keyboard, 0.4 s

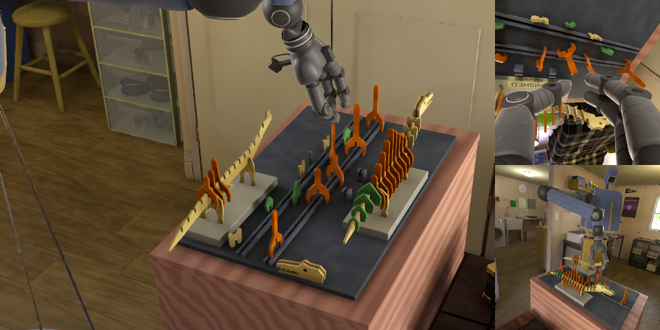R 144 766 1432, 39 91 14, 26 -26 93, 19, tips 0 -22 177, 15 20 178, -15 20 178. Base. Camera 927, -3 53 85, 100 5 0

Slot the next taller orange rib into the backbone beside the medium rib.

> d1 f7
